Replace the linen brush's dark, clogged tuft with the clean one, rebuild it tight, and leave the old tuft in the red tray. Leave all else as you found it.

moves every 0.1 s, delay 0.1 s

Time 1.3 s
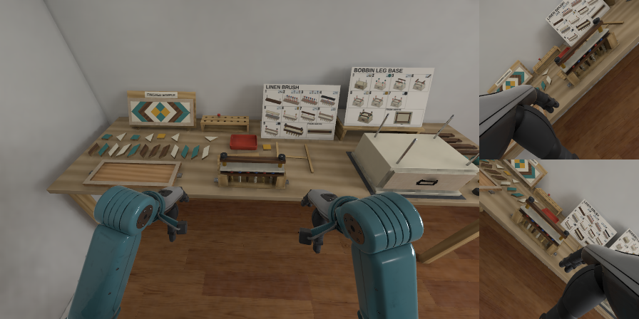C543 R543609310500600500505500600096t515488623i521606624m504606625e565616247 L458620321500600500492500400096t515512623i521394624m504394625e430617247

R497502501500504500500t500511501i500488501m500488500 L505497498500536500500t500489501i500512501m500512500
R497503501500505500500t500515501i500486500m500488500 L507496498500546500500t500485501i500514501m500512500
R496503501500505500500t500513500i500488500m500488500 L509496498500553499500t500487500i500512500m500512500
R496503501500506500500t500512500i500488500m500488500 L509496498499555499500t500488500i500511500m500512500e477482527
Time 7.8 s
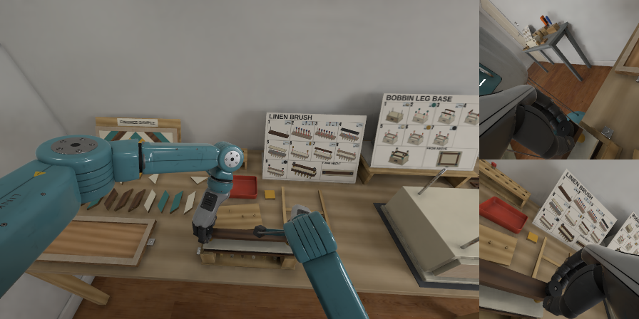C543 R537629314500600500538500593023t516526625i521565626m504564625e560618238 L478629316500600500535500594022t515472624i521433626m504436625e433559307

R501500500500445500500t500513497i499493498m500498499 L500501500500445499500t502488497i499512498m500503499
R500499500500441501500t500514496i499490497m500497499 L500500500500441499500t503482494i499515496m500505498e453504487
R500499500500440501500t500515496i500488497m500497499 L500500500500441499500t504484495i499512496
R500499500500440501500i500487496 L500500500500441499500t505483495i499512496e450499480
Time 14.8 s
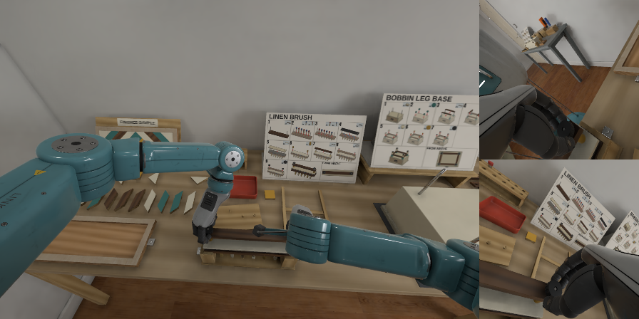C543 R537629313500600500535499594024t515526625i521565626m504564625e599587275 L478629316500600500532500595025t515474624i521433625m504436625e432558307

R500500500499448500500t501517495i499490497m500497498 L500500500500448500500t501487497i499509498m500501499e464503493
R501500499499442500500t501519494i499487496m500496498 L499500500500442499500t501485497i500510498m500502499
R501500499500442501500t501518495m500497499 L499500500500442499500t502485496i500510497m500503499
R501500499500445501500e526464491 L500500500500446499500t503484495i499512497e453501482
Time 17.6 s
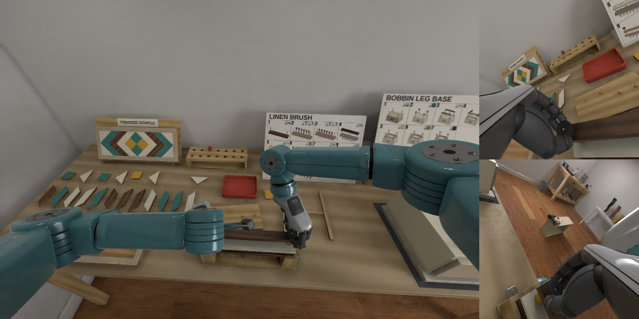C543 R537629314501600500540500408020t515528624i521564625m504563624e577556300 L477629316501600501543500410019t514471624i521435625m504437625e416587290

hold
R501500499500504501500t502516496i499489497 L502500500499504501500t506486496i499511497
R501500499500508501500t501507499i500495499m500499500 L502500500499509502500t503493499i499505499m500501500
R501499500500513500500t500499500i500501500m500501500 L502499500500514501500t499500500i500499500m500499500
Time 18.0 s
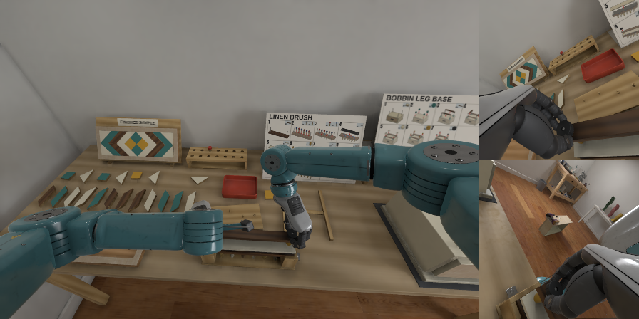C543 R537629313500600500536500407020t514528624i521564626m504563624e578556300 L477629316501600500540500408020t514471624i521435625m504437625e415586290

R500499500500520500500 L502498501500520501500t500501500
R500498500501536500500t501499500i500502500m500502500 L501498501499535501500t500502500i501499500m500498500
R501498500501550500500t501499500i500502500m500502500e533501488 L500499501499550501500t501502500i500498500m500498500e455469493
R501499500500557500500t501497500i500503500m500503500 L499499500499557501500t500502500i500497500m500497500
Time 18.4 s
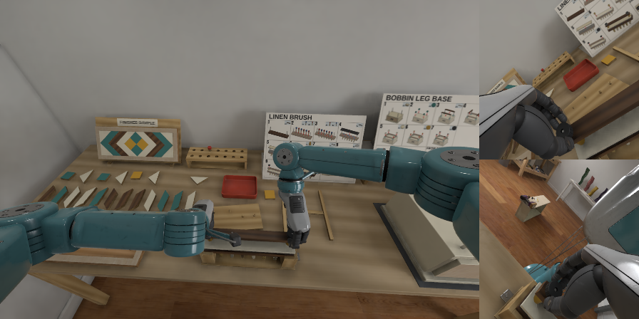C543 R537628313500600500496500400025t514526624i521566626m504565624e583557298 L478628316500600500500500400024t514474624i522433625m503435625e407582289

R500500500500558501500t500498500 L498500500499558500500
R500500500500555501500i500503500e543499476 L499500500499555500500t499501499e470466491
R500499500500551501500m500502501 L499500499499551500500t500501500m500498500
R500499500500545501500 L499500500499546500500t501501500e494465508
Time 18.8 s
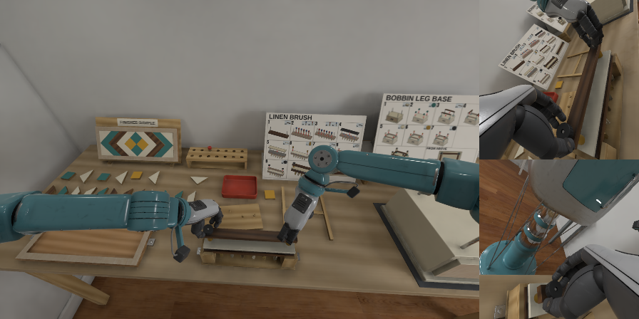C543 R537628314501600500425501434029t515524624i521569626m504568624e601558290 L478628316499600500427499432029t514475624i522431625m503432625e391567286

R500500500500540501500 L499500501499540499500
R500500500500537501500m500501500e522492482 L499499502500536500500m501499500
R500500500500534501500t501500500 L499500502500534500500
R500500500500532500500e512486490 L500500501499532500500
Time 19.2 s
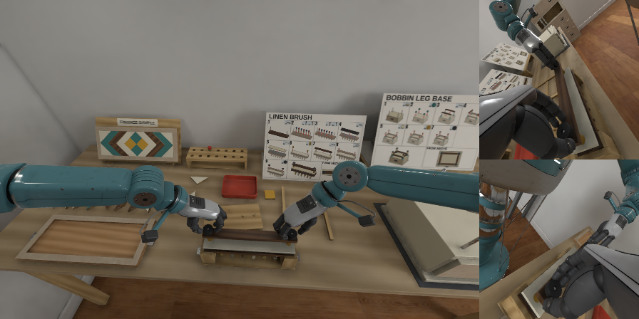C543 R537628314500600500401500487031t515524624i521570626m504569625e612555281 L478628316499600501401499483030t515476624i522431625m504430625e391555289

R500500500500530500500 L500499501499531500500e511512506
R500500499500529500500e507483495 L500499500499530500500
R500500499500529500500 L500500499500530500500
R499500499500530501500 L501500500500530500500
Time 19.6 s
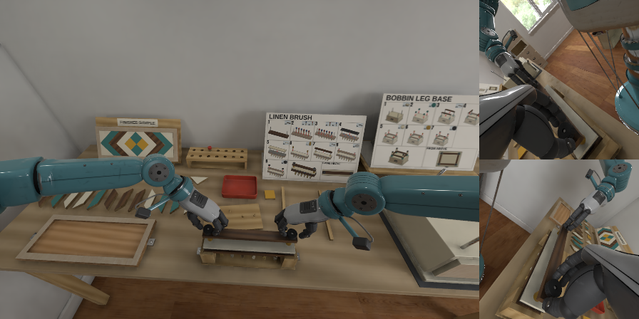C543 R537628313501600500405501531031t515524624i521570626m504570625e617549277 L478628316500600500404500528030t515476624i522431625m504430625e396558293

R499500499500531501500 L501501500500531500500
R500500500500531500500 L500500500500531500500
R500500501500536500500 L500500500500536500500
R500500502501546500500 L500500500500546501500
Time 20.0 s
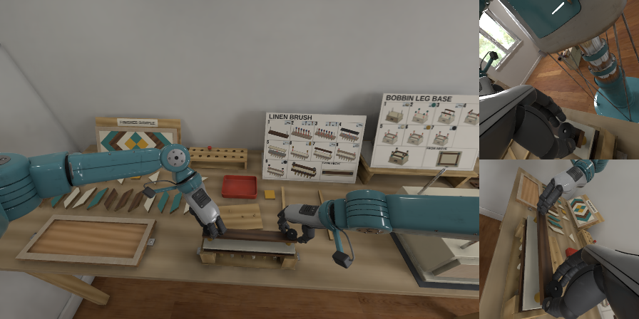C543 R537628313500600499428501569031t515524624i521570626m504570625e619555273 L478628316500600500426500568031t515476624i522431625m504430625e404560298

R500500502501554500500e481531511 L500501500500553501500
R500501501501558500500 L500501501501557501500e548494517
R500501501501559499500 L500502501501558501500e547489514
R500502500500559499500 L500502500501558501500
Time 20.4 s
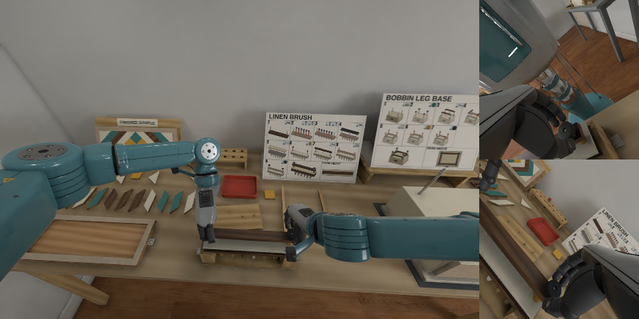C543 R537628313499600500498500600031t515524624i521570626m504570625e612567277 L478628316501600500496500600031t515476624i522431625m504430625e421560305

R500502499500548499500 L500501500500548501500
R499501498500525499500 L500501501500526501500
hold
R499501500500501499500
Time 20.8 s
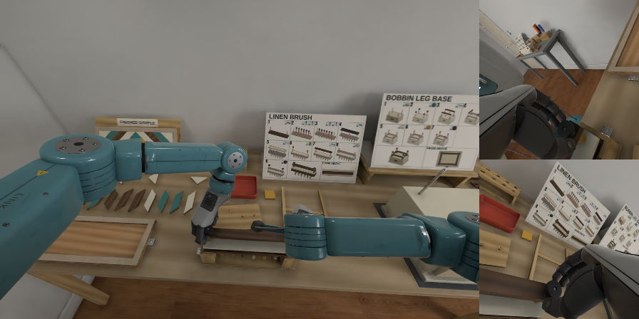C543 R537628313499600501551500586031t515524624i521570626m504570625e597579283 L478628316500600499548500588031t515476624i522431625m504430625e434558307

R500501500
hold
R500500500499499500500t500505500i500494500m500495500 L500500500500499500500t500496500i500505500m500504500
R500500500499497500500 L500500500500497500500
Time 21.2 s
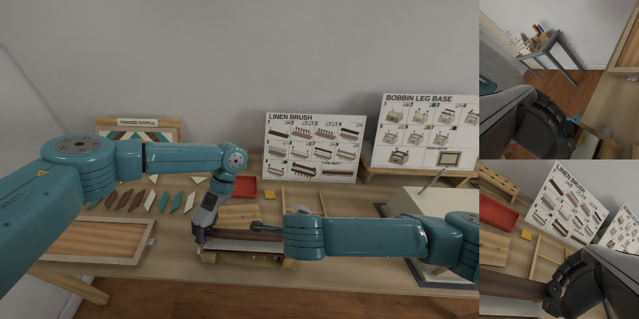C543 R537629313500600500551500586031t515524624i521570626m504570625e596579283 L478629316500600500548500588030t515476624i522431625m504430625e434558307

R500500500500493500500t500505500i500494500m500495500e506493500 L500500500500493500500t500496500i500505500m500504500e497497500
R500500500500488500500t500502499i500498499m501500500 L500500500500489500500t500496500i499500499m500504500
R500500500500477500500t500507498i499494498m500499499 L500500500501477500500t500499500i499503499m499500500
R501501500500460500500t500513496i499491497m500497498 L500500500500459500500t501492498i499508498m500501499
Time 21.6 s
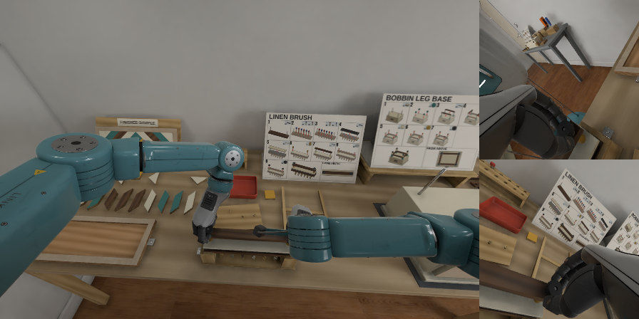C543 R536629313500600500539500592023t516527624i521565626m504565625e599577283 L478629316500600500536500593023t514472624i521433625m504436625e433558307

R501500500500446500500t500518495i499488496m500495498e543468479 L499500500500446499500t502486496i500512497m500503499e461505492
R501500500500441500500m500496499 L499500500500442499500t503483495i500513497m500504499
R501500500500442501500i500488496 L500500500500443500500t504482495i499513496m500504499e453501485
R501500499499447501500 L500500499500447500500
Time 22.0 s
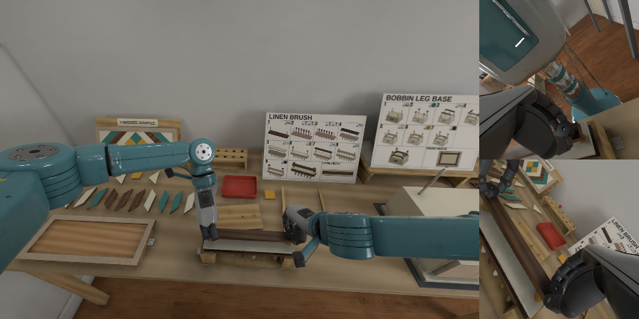C543 R536629313501600500464501593020t516529624i521565625m504564624e614566276 L478629316500600500461499592019t513471624i522436625m504437624e419560304

R501500499499452501500e508466501 L500500499500452499500
R501500500500460501500 L500500500500460498500t505482495i499513496
R501500501500469501500e493468514 L500500500500469499500
R501500500500473500500 L500500499500473499500
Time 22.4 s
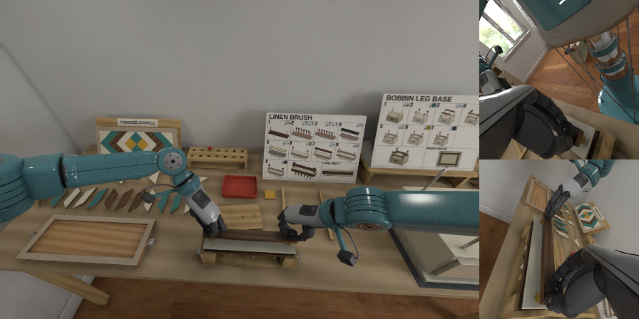C543 R537629313500600500415500552020t515529624i522564625m504564625e619552275 L478629316500600500413500549019t513471624i521436625m504438624e402560297

R501500501500475500500t502514496i499490497e490483513 L500500499500474499500e484492491
R501500502500473500500t501512497e495505505 L500500500500473500500
R501500501500469500500t501514496i499489497e498524500 L500501500500469501500
R500499500500465500500t500516495i499488496e495532501 L500501499500466500500
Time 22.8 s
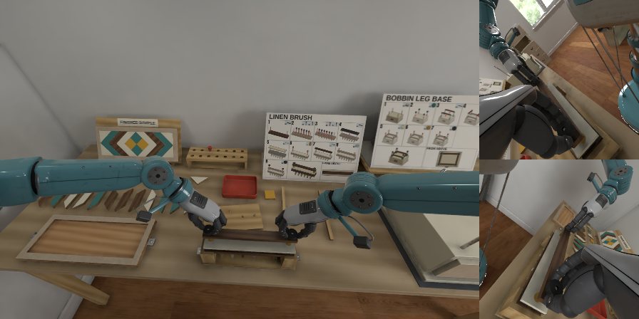C543 R537629314500600500401500515020t516529624i521565625m504564625e615546279 L478629316499600500401499511019t513471624i521436625m504438624e395557293

R500499500500464500500 L500501499500465499500e487504488
R500500500500463500500m500495498 L501501499500464499500
R500500500500463500500 L501501499500463500500t506482494
R500499500500462500500 L501500499500462500500
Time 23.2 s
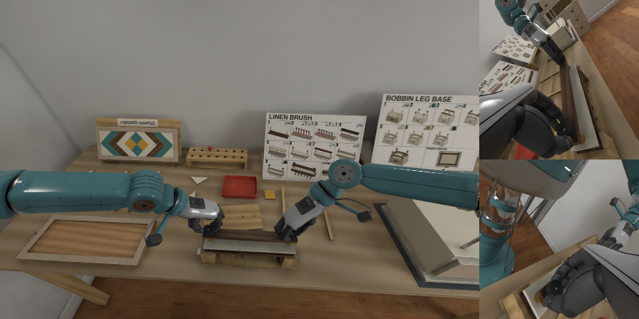C543 R537629313500600500407500463020t515529624i521564625m504564625e611556282 L478629316500600500408500461019t513471624i521436625m504438624e390557288

R500499500500455500500 L501501500500455500500
R500500500500447500500t501514496i500489497m501496498e459501527 L502500500501446500500
R500500500500442499500t501516495i500488497 L502500500501441499500
R500499500501440499500e454495523 L502500500501439499500e543536513
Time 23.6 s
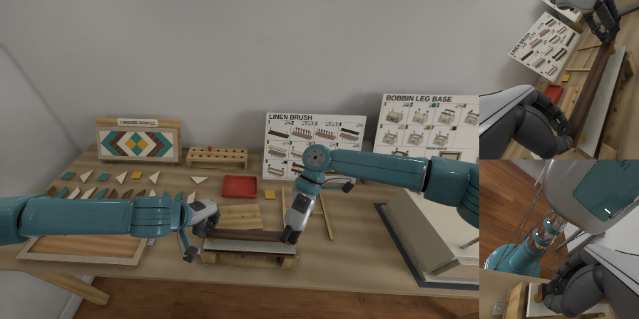C543 R537629313499600500452499412020t515529624i522564625m504564624e597558291 L477628316500600499455499411019t513471624i521436625m504438624e392569286

R500499500500440499500e457490518 L502499500501439500500
R500500500500442499500 L502499500500441501500
R500499500500460499500 L502500499500460501500
R501499499500482499500 L502499499500483501500
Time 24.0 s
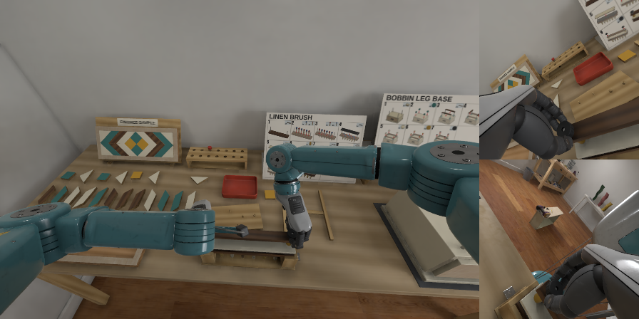C543 R537629313500600499532500405020t515529624i522564625m504564624e580556299 L477628316501600500536499407019t513471624i521436625m504438624e411584290

Rt501515496i498490497
Rt502516496m500496499 L502500500t507482495
Rt502517495i499489497 L500500500500500500500
hold
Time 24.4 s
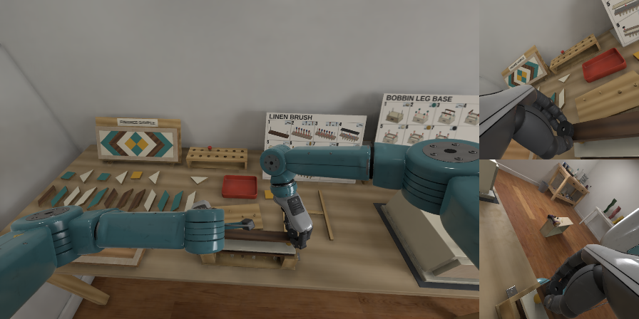C543 R537629313500600499540499408020t515528624i521564625m504564624e577555300 L477628316501600500543500410019t513471624i521436625m504438624e416586291

R500500500
hold
Ri499490496 Lt506483495i499512496
R501500500501503500500t501508498i499495498m500498499 L502500500500502501500t503492498i500506498m500501499
R501500500501507500500t500499500i500500501m500501500 L503500500500506501500t500501500i501500500m500499500
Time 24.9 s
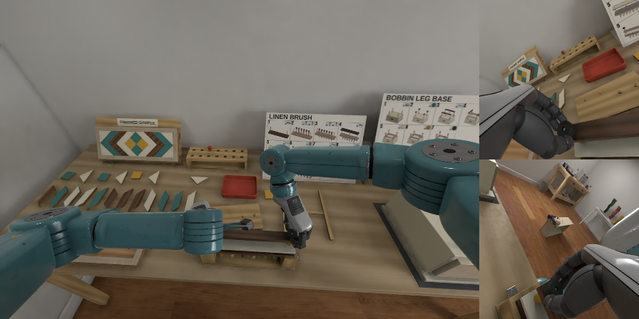C543 R537629313500600499540499408020t515528624i522563626m504563625e577555300 L477628316501600500543500410019t514471624i521436625m504438624e415586290

R501499500500511500500i500501500 L503499501499512501500i500499500
R500498500500516500500t501499500i500501500m500502500 L502498501499516501500t500502500i500499500m500499500
R500498500500528500500t501498500i500502500m500502500 L501498500499528501500t500502500i500499500m500498500
R500498500500544500500t500497500i500503500m500503500e529502490 L500499500500545500500t500503500i500497500m500497500e459473494
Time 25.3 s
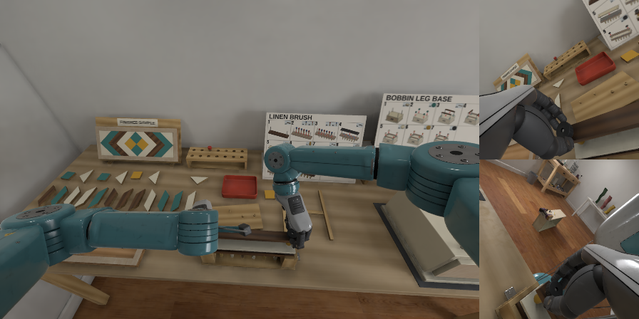C543 R537628313500600500525500403024t515526624i522565626m504565625e580556299 L478628316500600500529500404023t514473624i521434626m504436625e412584290

R500499500500555500500t500497500i500504500 L499499500500556500500t500503500m500496500
R500499500500558500500i500504500m500502500e544501480 L499499500499558501500m500498500
R501500500500556501500 L500499500499556500500t501501500i500499500m500499500
R501500500500553501500i500500499m500501500e542497474 L499500500499553500500t501500500m500499500e478466495
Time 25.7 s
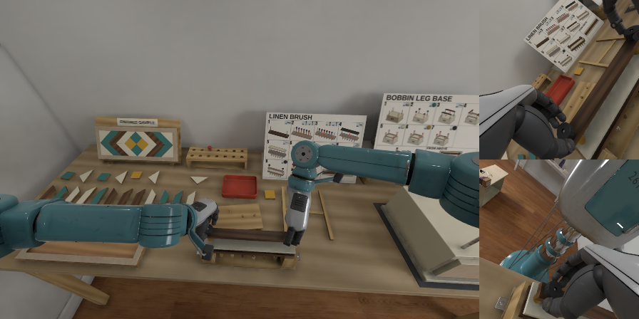C543 R537627313501600500454500411030t515524624i522570626m504568625e594557293 L478627316499600500457499410030t514476624i521431626m504432625e395571287

R501500500500548501500 L499500500499549500500e490464504
R500500500500542501500 L499500501499542499500m500499501
R500500500500538501500m500501500 L499500502499537499500m500499501
R500500499500535500500t500501500 L499500501500535500500
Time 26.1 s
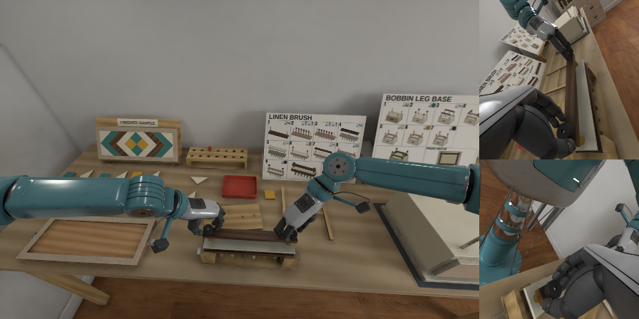C543 R537628314500600500407500463031t515523624i522570625m504569625e609556284 L478628316499600500408499460031t515476624i521430626m504431625e389558288

R500500500501533500500e514485489 L500499501500533500500
R500500499501531500500 L500500500500531500500
R500499500500529500500e507484495 L500500500499530500500e512516506
R500500499499529501500 L501500500499530500500
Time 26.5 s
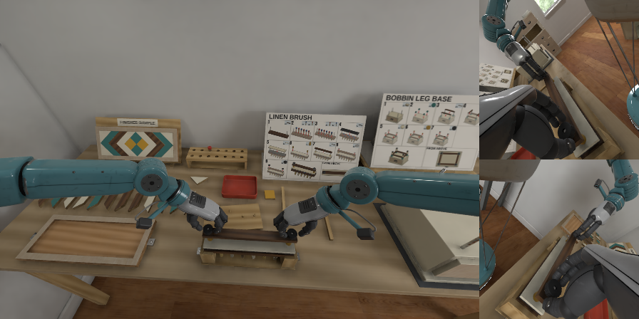C543 R537628314501600501401501512030t515524624i522570625m504570625e616551278 L478628316500600500400500507031t515476624i521430626m504430626e394555292

R500500499499530501500 L501500500500530500500
R499500499500530500500 L500500500500530500500
R500500500501531500500 L500500499500531500500
R500500501501533500500 L500500500500533500500
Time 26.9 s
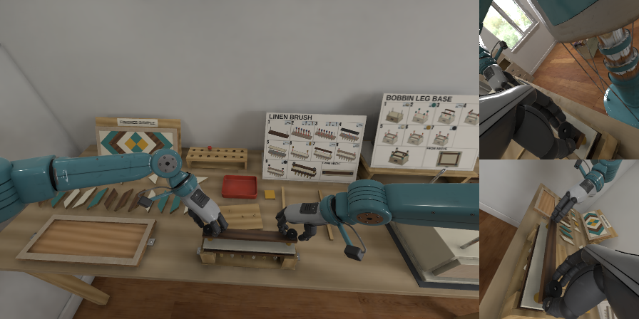C543 R537628313500600499414501552030t515524624i522570625m504570625e618551275 L478627316500600500413500549031t515476624i521430626m504430626e400560296

R500500501500542500500e495525499 L500500500500542501500
R500500501500552500500 L500500500500551501500
R500500502501557500500 L500501501500556501500e548495518
R500501501501558500500 L500502501501558501500e548489516
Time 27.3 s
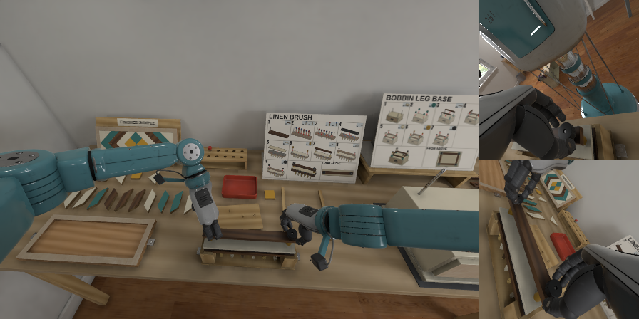C543 R537628313500600499459501591030t515524624i522570625m504570625e616562274 L478627316500600500457500590031t515476624i521430626m504430626e414562302

R499502501501559499500 L500502501501558501500
R499502500500555499500e452530522 L500501501501554501500e537492507
R499501499500535499500 L500501500500535501500
hold
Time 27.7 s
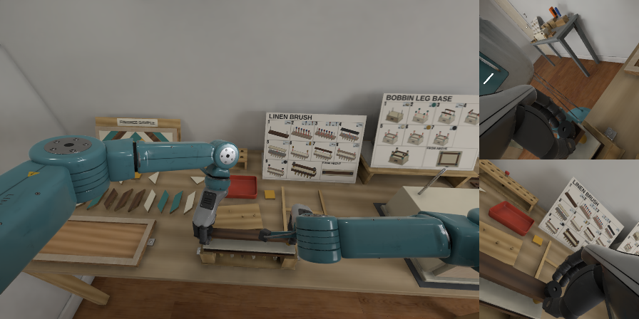C543 R537628314499600500541500591030t515524624i522570625m504570625e600576283 L478628316500600500537500593031t515476624i521430626m504430626e432558307

R500501499
L500500501501500500500
hold
Rt500502500i500499500m500498500 L500500500t501498501i500504500m500503500
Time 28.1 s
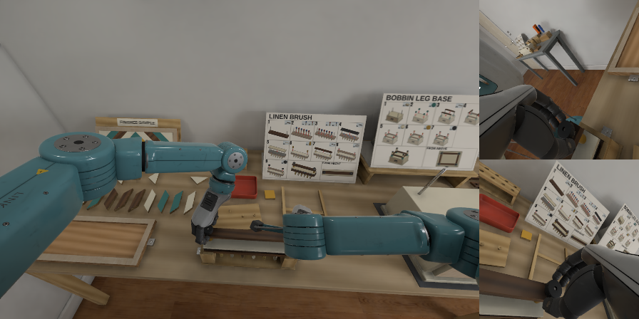C543 R537628313500600500551500586030t515524624i522570625m504570625e597578284 L478628316500600500548500588031t515476624i521430626m504430626e434558307

R500500500500498500500t500505500i500496500m500496500 L500500500500498500500t501496501i500506500m500506500
R500500500500496500500 L500500500500495500500t500495500i500506500
R500500500500491500500t500504500i500496500m500496500 L500500500500490500500t500494500i500502500m500505500
R500500500500483500500t500499500i500496500m500496500 L500501500500483500500t500495498i500505498m500501499
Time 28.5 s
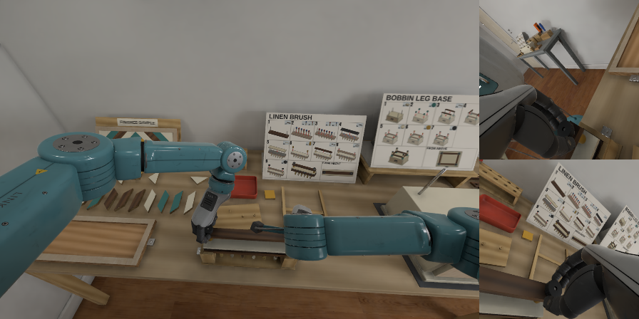C543 R537628313500600500548500588024t515527624i522567625m504567625e597577284 L478628316500600500545500589024t515473625i521434626m504435626e434558307

R500501500499466500500t500501499i499500500m500501500 L500501500500467500500t501489497i499509497m501502498e480503497
R500501500499450500500t500508498i499497499m500500499e540470482 L500500500500451500500t502484495i499512496m501503498
R501500499500442500500t500516496i499493498m500498499 L500500500500442499500t503490498i499508498m500501500
R501499500500441501500t500519495i500490497m500495499 L500500500500441499500t503489498i500509498m500502500
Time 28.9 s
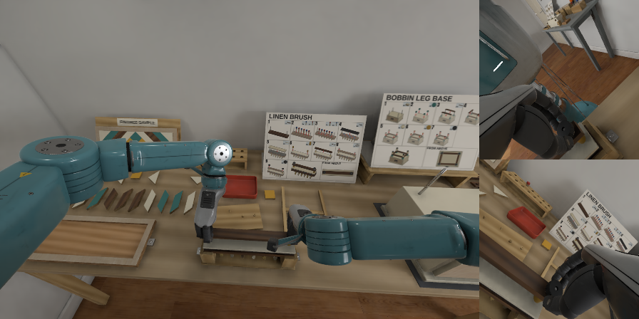C543 R536629313500600499504501600023t516527624i521566625m504565625e608570280 L478628316499600500500500600020t514471624i521435625m504437624e426559306

R501499500500445501500i500489497e525467485 L500500500500446499500t504487496i499510497m500502499e453500483
R501499500500450501500i500488496m500495498 L500500500500450499500t504485496i499511497m500503499
R501499501500457501500m501494498 L500500499500457499500t504483495i499512497
R500499501499466501500e496467512 L500500499500466499500t504482495i499513496m500503499
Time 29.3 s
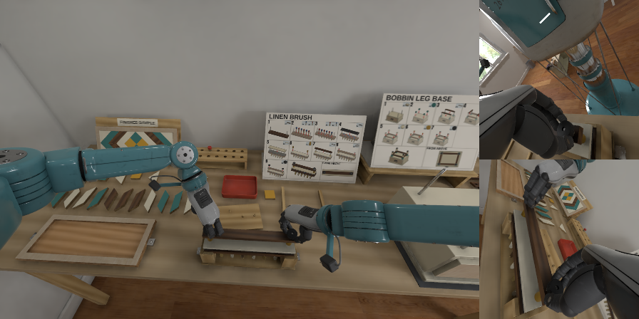C543 R537629313501600500430501572020t516530624i521566625m504565625e619556273 L478628316499600500428499569020t514471624i521436625m504438624e407560299

R500499500499473501500t500516495i499489497 L500500499500473500500t504485496i499511497m500502499
R501499501500475500500 L500500500500475500500t504483495i499512496e484493491
R501499502500475500500e491491510 L500500500500475499500t504488496i500509497m500501499
R500499501500472500500e497515502 L500500500500471500500
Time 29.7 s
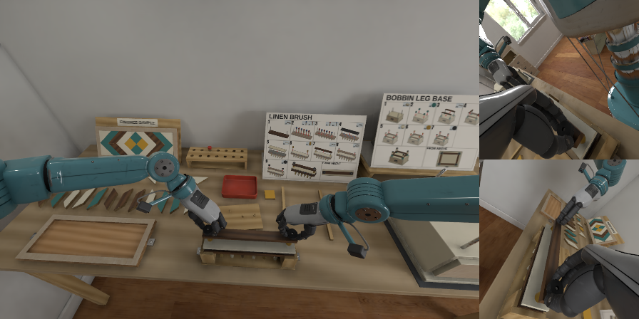C543 R537629313500600500406500535020t516530624i521565625m504565625e615544279 L478628316499600500405499531019t514471624i521436626m504438624e397558294

R500499501500467500500e498531499 L500500500500467500500t504487496
R500499500500464501500 L500500499500465500500t504485496i499511497m500502499e487498490
R500499500500463501500 L500500499500464499500t504483495m500502499
R500499500500463500500 L501500499500463499500t504482495i499512496m500503499
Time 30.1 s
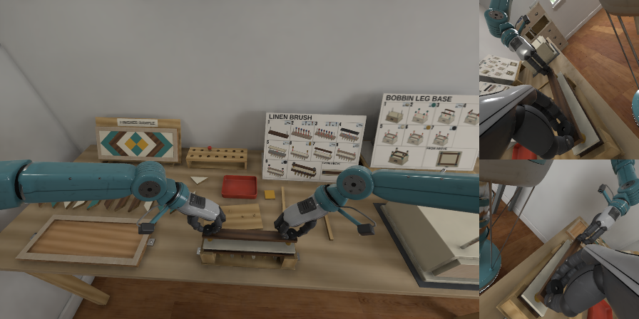C543 R537629313500600500401500490020t516530624i521565625m504565625e613553280 L477628316499600500401499486020t515472624i522436625m504438624e391555290

R500499499500463500500 L501500499500463500500
R499499499500460500500 L501500500500460500500t505482495
R499500500501452500500 L501500500500452500500
R499500500501446499500e457500526 L501500501501445499500
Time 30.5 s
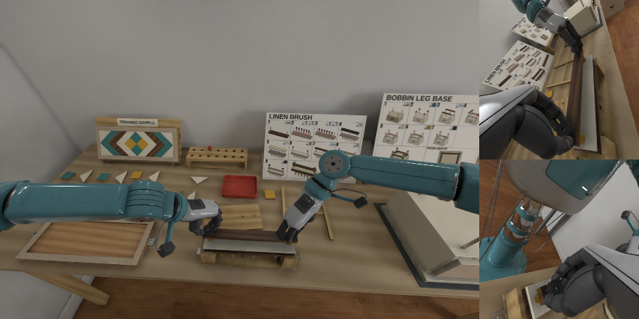C543 R537628313499600500421499439020t516530624i521565625m504565625e604557287 L477628316499600499423499436019t514472624i521436625m504439624e389563286

R500499500500442499500 L501500501501441499500
R500499499500440499500e454493521 L502499501501440500500e548536515
R500499499500440499500e458489517 L502499500500440500500
R500499499501448499500 L502499499500447501500
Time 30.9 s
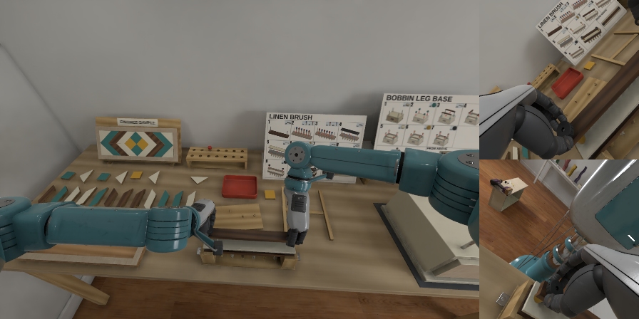C543 R537628313499600500492500400020t516529624i521565625m504564625e586557297 L477628316501600499495499400019t513472624i521437625m504439624e402578289

R500499499501469499500 L502499499500468501500
Lt507482495
R501499499500498499500
hold
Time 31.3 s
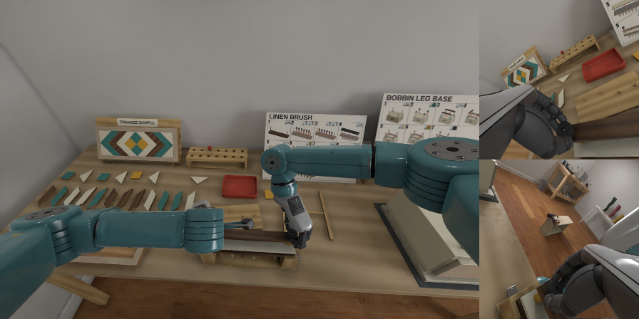C543 R537628313500600500539500408020t516529624i521564625m504564625e577555300 L477628316501600500543500410019t513471624i521436625m504438624e416586291

L502499500500500501500
hold
Lt508482495
R500500500500500500500 L500500500500500500500
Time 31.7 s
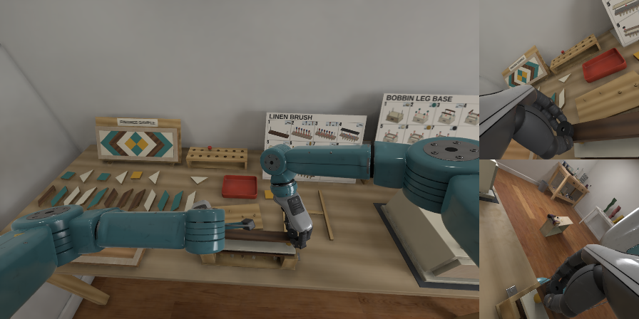C543 R537628313500600499540499408020t516529624i521564625m504564625e577555300 L477628316500600500543500410019t513471624i521436625m504438624e416586291

hold
L501500500
hold
Rt499513496i500493498m500496498 Lt505487496i499510497m500502499
R501499499501504500500t500504499i500497499m500499499 L502499500499504501500t502496499i500503499m500501500
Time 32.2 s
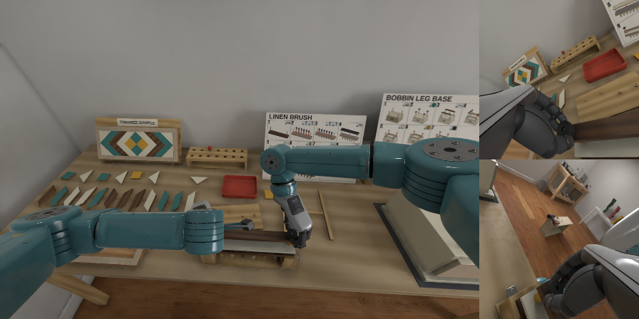C543 R537628314500600499540499408020t516529624i521565625m504564625e577555300 L477628316501600501543500410019t515471624i521435625m504438624e415586291

R501499499501509499500t500499500i500501500m500501500 L502499500499509501500t500501500i500499500m500499500
R501498499501513499500t500499500i500501500m500501500 L502498500499514500500t500501500i500499500m500499500
R501498500501519500500t500499500i500502500m500502500 L502498501500520500500t500502500i500499500m500498500
R501498500500535500500t500499500i500503500m500503500 L501499501500535501500t500502500i500498500m500498500e469479497
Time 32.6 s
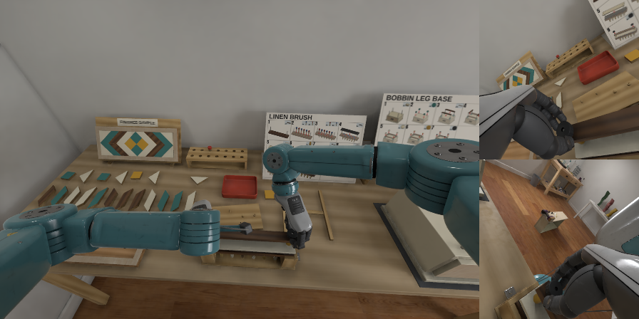C543 R537628313500600500529500404024t515527625i522566625m504565625e579555299 L478628316501600500532500405023t515473624i521433626m503436625e413584291

R501499500500550500500t501498500i500503500m500503500e533502488 L500499500499550501500t500503500i500497500m500497500
R501500500500557500500t501498500 L499499499499557501500
R500500500500558500500e544501479 L498500499499558500500t500502500
R500500500500555500500t499499500m500501500 L499500500499555500500t500501500m500498500
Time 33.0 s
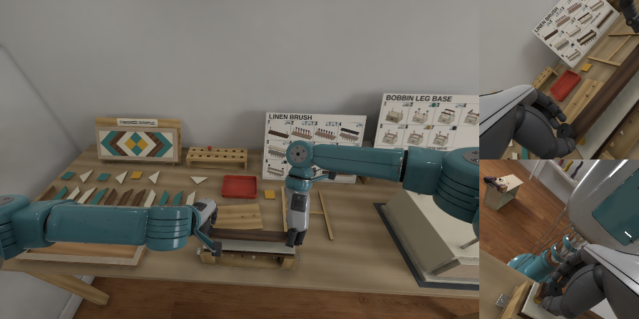C543 R537628313500600500466500406029t516525625i522569625m504568625e591556295 L478627316499600500469500405029t515476624i521431625m503433625e397574288

R501500500500551500500i499500500 L499500500499551500500e483466499
R501500500500546501500 L499500500500546499500m501498500e495464507
R501500500500541501500i500501500 L499499501500540499500
R500500499500537501500e522492482 L499499502499536500500m500499501
